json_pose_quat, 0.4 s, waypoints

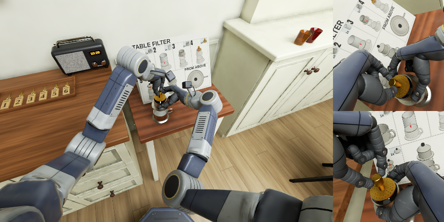R 577 22 122, -3 82 -57, 100 4 0, 52, tips 14 13 124, 24 79 125, 6 80 125, -10 43 56, -22 42 51. L 579 27 178, 0 0 -100, -91 42 0, 5, tips 15 -33 124, 15 -61 126, 7 -45 65, -10 -42 58, -21 -41 52. Base. Camera 110 0 631, 62 -1 -78, -1 -100 0
{"right": {"position": [0.577, 0.022, 0.122], "rotation": [0.333, -0.613, -0.639, -0.324], "gripper": 0.052, "thumb": [0.014, 0.013, 0.124], "index": [0.024, 0.079, 0.125], "middle": [0.006, 0.080, 0.125], "ring": [-0.010, 0.043, 0.056], "little": [-0.022, 0.042, 0.051]}, "left": {"position": [0.579, 0.027, 0.178], "rotation": [0.000, -0.537, 0.844, 0.000], "gripper": 0.005, "thumb": [0.015, -0.033, 0.124], "index": [0.015, -0.061, 0.126], "middle": [0.007, -0.045, 0.065], "ring": [-0.010, -0.042, 0.058], "little": [-0.021, -0.041, 0.052]}, "base": [0.000, 0.000, 0.000]}

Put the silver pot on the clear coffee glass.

{"right": {"position": [0.577, 0.022, 0.121], "rotation": [0.333, -0.614, -0.639, -0.323], "gripper": 0.037, "thumb": [0.017, 0.051, 0.114], "index": [0.022, 0.059, 0.122], "middle": [0.005, 0.060, 0.119], "little": [-0.021, 0.042, 0.051]}, "left": {"position": [0.580, 0.029, 0.166], "gripper": 0.000, "thumb": [0.015, -0.039, 0.122], "index": [0.016, -0.054, 0.123], "little": [-0.021, -0.041, 0.053]}}
